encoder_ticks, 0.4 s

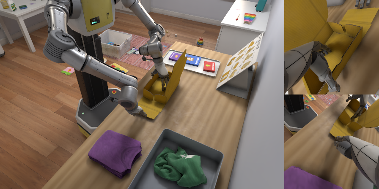R joints 77 51 -103 80 115 -49 -72, 653 -300 807, 7 -33 -94, -20 92 -34, 34, tips 30 105 101, 29 152 109, 5 157 119, -19 154 109. L joints 29 29 -55 112 21 -86 56, 537 85 788, -21 4 -98, -96 19 22, 104, tips 8 19 128, 25 -116 133, 6 -115 131, -11 -117 129. Torso joints 754. Base. Camera 1130 -756 1633, -48 55 -68, 75 66 0
2926,2628,878,2959,3361,1490,1233,34,30,105,101,29,152,109,5,157,119,-19,154,109,2381,2382,1425,3323,2288,1064,2680,104,8,19,128,25,-116,133,6,-115,131,-11,-117,129,754,0,0,2048

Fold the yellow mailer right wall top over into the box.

2905,2636,930,2929,3420,1453,1164,39,31,105,101,28,154,105,4,170,104,-19,157,104,2393,2381,1424,3305,2327,1051,2679,104,7,18,128,24,-117,133,6,-118,133,-11,-113,131,748,0,0,2048
